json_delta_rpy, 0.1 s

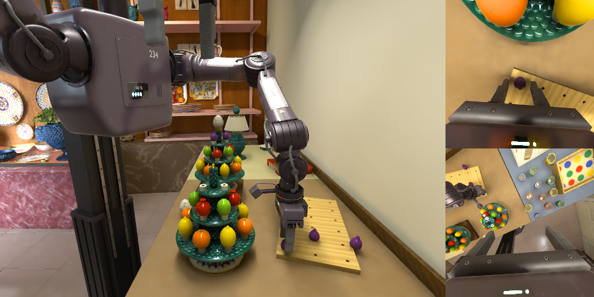R 394 -206 1352, 0 0 -100, 0 -100 0, 110. L 504 61 903, 0 0 -100, -36 93 0, 46. Base. Camera 562 -474 1290, -39 89 -25, 92 40 -2

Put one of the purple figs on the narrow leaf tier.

{"left": {"position": {"x": -0.1, "y": 0.0, "z": -4.3}}}
